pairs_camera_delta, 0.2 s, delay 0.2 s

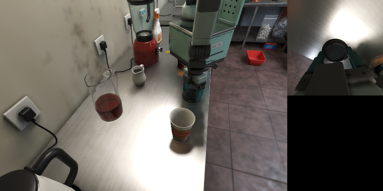R 230 -13 731, 9 72 68, -44 -59 68, 78. Camera 534, -9 -72 -68

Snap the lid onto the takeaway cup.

position x=-14 y=-23 z=-45 grip=-2
